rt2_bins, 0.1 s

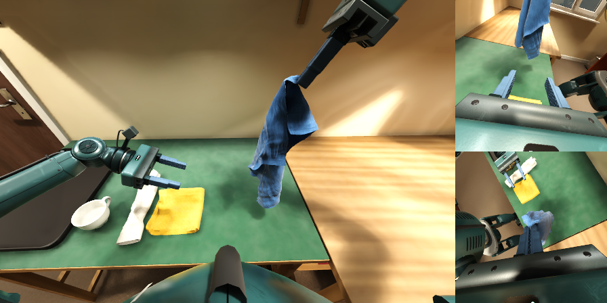R 408 -137 1230, 0 47 -88, 95 -27 -15, 2. L 402 134 985, -1 -93 -37, -100 1 -1, 60. Base. Head 0 40. Camera 114 0 1310, 77 0 -64, 0 -100 0

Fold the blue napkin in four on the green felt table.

0 128 128 128 127 133 118 250 127 127 129 127 128 130 115 128 128 128 128 128
